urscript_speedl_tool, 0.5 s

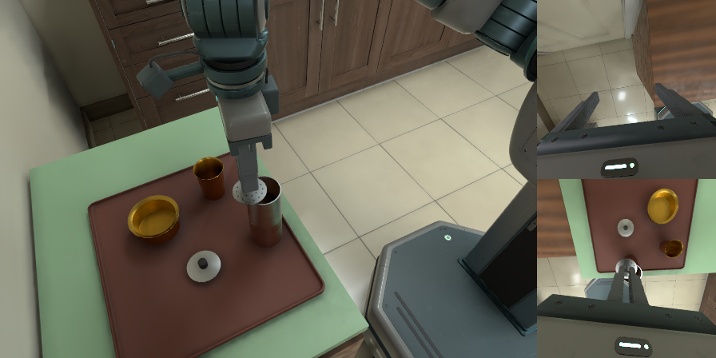R -47 403 333, -1 100 -1, -25 1 97, 10. L 139 455 -401, 0 100 0, -41 0 91, 128. Base. Camera 1326, -3 77 63, 100 4 0

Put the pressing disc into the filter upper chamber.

speedl(in_tool([-0.010, 0.019, -0.001, 0.00, 0.00, 0.00]), a=5) # right
rq_move(255) # right
speedl(in_tool([0.000, 0.000, 0.000, 0.00, 0.00, 0.00]), a=5) # left
rq_move(0) # left
set_base([0.000, 0.000, 0.000])
